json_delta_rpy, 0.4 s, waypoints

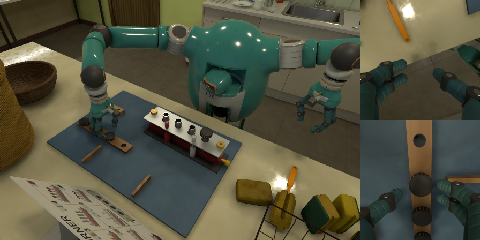R 467 -373 68, -1 0 -100, 97 -24 -1, 49, tips 0 -34 145, 12 32 146, -12 32 147. L 318 313 190, -1 0 -100, -64 -77 1, 37, tips 0 28 146, 12 -27 147, -12 -26 146. Base. Camera 970 66 683, -71 -21 -67, -31 95 2

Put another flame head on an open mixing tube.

{"right": {"position": {"x": 0.2, "y": -0.5, "z": -25.8}, "thumb": {"thumb_x": 0.0, "thumb_y": -0.3, "thumb_z": 0.0}, "index": {"index_x": 0.0, "index_y": -0.2, "index_z": 0.0}, "middle": {"middle_x": 0.0, "middle_y": 0.2, "middle_z": 0.0}}, "left": {"position": {"x": -0.1, "y": -0.2, "z": 0.1}, "thumb": {"thumb_x": 0.0, "thumb_y": 0.0, "thumb_z": 0.1}, "index": {"index_x": 0.0, "index_y": -0.5, "index_z": -0.8}, "middle": {"middle_x": 0.0, "middle_y": 0.3, "middle_z": -0.3}}, "base": {"forward": 0.0, "left": 0.2, "turn_left": 0.0}}
